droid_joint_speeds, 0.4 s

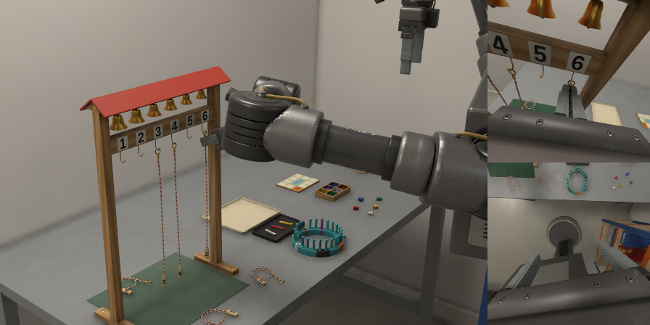R joints 153 26 -87 123 -77 64 -162, 283 -143 538, 0 0 -100, 0 -100 0, 110. L joints 99 15 -97 99 -52 -53 -35, 695 12 351, 89 -23 -38, -25 -97 0, 3. Torso joints 734. Base. Camera 49 1229 835, 39 -85 -36, -91 -42 0

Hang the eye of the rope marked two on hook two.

[0.00, 0.00, 0.00, 0.00, 0.00, 0.00, 0.00, 0.00, 0.03, 0.04, 0.06, 0.15, -0.20, -0.03, 0.18, 1.00, 0.000, 0.000, 0.000, 0.000]
